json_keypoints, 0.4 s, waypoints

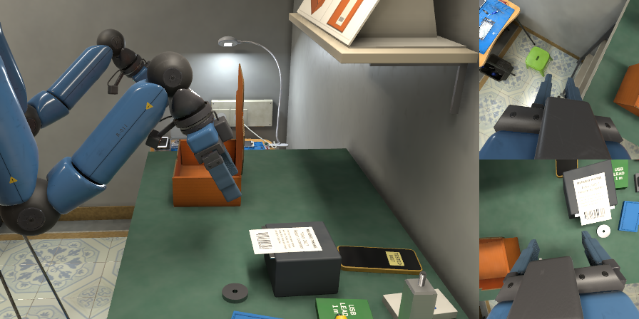R 480 -276 144, 42 -17 -89, -36 -93 1, 87. L 541 348 120, 62 0 -78, -1 -100 0, 30. Base. Camera 148 -1030 542, 39 83 -40, 91 -42 1
{"right": {"points": [429.6, -255.5, 250.4, 499.3, -225.9, 143.1, 461.5, -325.6, 144.0]}, "left": {"points": [466.0, 348.5, 214.0, 540.6, 323.2, 120.1, 541.2, 372.8, 120.3]}, "base": [0.0, 0.0, 0.000]}

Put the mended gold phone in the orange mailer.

{"right": {"points": [575.0, -324.9, 231.8, 648.1, -301.4, 125.3, 600.2, -396.6, 124.8]}, "left": {"points": [467.4, 347.5, 213.7, 541.8, 322.3, 119.6, 542.4, 371.8, 119.9]}, "base": [0.0, -0.1, 0.000]}
